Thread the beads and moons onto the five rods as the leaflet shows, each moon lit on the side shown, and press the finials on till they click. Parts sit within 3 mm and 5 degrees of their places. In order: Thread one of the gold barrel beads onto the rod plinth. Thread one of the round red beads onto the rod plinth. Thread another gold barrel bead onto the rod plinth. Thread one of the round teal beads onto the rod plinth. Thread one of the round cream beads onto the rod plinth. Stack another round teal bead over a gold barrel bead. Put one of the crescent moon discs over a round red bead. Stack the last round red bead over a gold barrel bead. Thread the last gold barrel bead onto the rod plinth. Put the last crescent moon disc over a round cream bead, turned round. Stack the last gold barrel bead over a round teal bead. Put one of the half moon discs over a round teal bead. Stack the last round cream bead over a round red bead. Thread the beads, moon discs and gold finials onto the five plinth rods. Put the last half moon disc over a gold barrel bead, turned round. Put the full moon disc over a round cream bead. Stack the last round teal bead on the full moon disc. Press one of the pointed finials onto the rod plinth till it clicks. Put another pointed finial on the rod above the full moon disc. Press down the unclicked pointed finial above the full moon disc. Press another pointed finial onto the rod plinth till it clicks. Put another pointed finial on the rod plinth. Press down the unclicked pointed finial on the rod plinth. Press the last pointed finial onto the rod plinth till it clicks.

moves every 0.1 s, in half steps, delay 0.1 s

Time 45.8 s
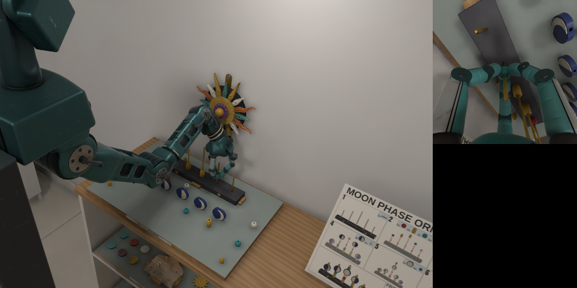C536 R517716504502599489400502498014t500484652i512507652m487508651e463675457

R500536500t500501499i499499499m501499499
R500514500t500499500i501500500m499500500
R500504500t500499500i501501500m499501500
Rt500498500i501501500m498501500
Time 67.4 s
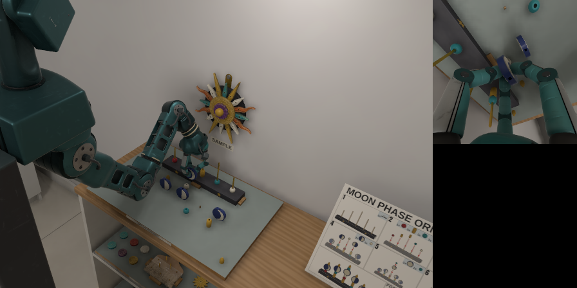C536 R492707501499600495400499506009t500489649i516509652m491505649e452685452

R446466581m509495494
R447466585504500498500m510494494
R455470590t500506497
R463476590504500500500i482490490
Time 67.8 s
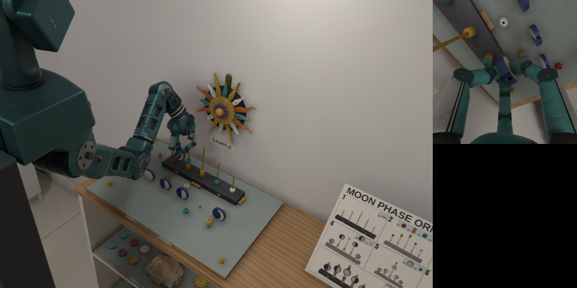C536 R479699521500600498400501506009t500490649i516509652m492505649e446673467

R476488575t500507496i481489489m511494493
R485498551504502500500m511493492
R495502526
hold
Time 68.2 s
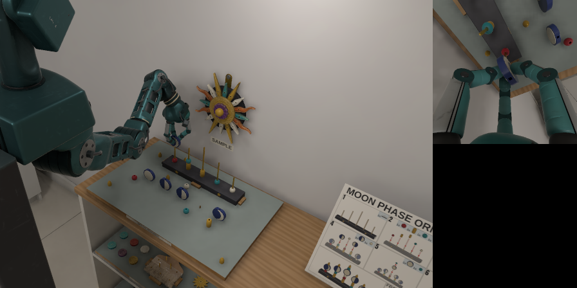C536 R475698533500600500400500507008t500490649i516509652m492505649e444664474

R500500500
R500500500
hold
R500504502500506500500
R502506504500512500500
